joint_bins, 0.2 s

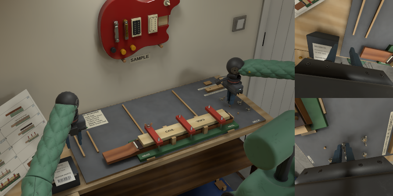R joints 115 58 -110 110 -78 87 -42, 725 -333 49, 0 0 -100, 100 0 0, 13. L joints 107 73 -88 107 100 -105 34, 677 507 134, 0 0 -100, -1 -100 0, 38. Torso joints 486. Base. Camera -478 721 1150, 74 -35 -57, -44 -90 -1

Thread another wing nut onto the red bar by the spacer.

130 125 131 130 131 130 133 0 128 128 128 128 128 128 128 88 128 128 128 128
